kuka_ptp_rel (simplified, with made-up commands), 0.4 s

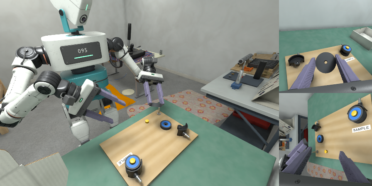R joints 52 27 -38 103 -103 78 66, 513 -1 991, 21 72 -66, -12 -65 -75, 82. L joints 12 31 -2 129 -137 73 22, 531 199 967, 77 -40 -50, -27 -91 31, 58. Torso joints 338. Camera 937 -164 1340, -72 48 -51, 57 82 -3

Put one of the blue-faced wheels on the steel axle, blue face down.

R: PTP_REL {A1 3.53, A2 3.03, A3 -5.78, A4 9.36, A5 -9.72, A6 5.83, A7 4.26}
L: PTP_REL {A1 11.20, A2 1.67, A3 -8.57, A4 -2.60, A5 -5.29, A6 17.75, A7 7.36}
L: GRIP(44.3)
